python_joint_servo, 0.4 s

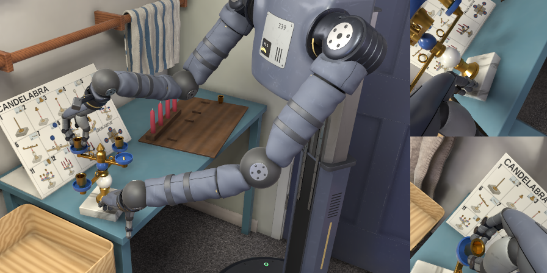R joints 31 13 -25 89 -10 -97 65, 603 -237 222, 1 2 -100, 67 -74 -1, 19, tips 14 29 124, 24 63 126, 6 62 125, -10 42 56, -22 42 51. L joints 33 0 -42 46 68 -48 -79, 533 -65 36, 11 -15 -98, -10 98 -16, 96, tips 15 12 123, 21 -106 124, 4 -107 125, -13 -107 122, -28 -104 102. Torso joints 848. Base. Camera 735 935 882, -36 -79 -49, -91 40 3
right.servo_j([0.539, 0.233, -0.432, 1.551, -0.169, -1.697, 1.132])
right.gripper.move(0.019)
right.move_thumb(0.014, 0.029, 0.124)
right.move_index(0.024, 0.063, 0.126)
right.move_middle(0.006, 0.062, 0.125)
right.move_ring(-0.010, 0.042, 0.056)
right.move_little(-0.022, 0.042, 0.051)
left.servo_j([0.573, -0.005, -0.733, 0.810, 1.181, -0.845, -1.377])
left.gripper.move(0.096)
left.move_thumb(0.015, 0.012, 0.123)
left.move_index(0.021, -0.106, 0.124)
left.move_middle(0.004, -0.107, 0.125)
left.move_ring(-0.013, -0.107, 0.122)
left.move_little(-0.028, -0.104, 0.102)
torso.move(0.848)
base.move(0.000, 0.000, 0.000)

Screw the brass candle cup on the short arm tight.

right.servo_j([0.615, 0.115, -0.412, 1.391, -0.333, -1.861, 1.383])
right.gripper.move(0.004)
right.move_thumb(0.018, 0.043, 0.120)
right.move_index(0.023, 0.055, 0.123)
right.move_middle(0.006, 0.058, 0.123)
right.move_ring(-0.011, 0.043, 0.055)
left.servo_j([0.574, -0.006, -0.733, 0.808, 1.182, -0.845, -1.377])
left.move_index(0.021, -0.105, 0.124)
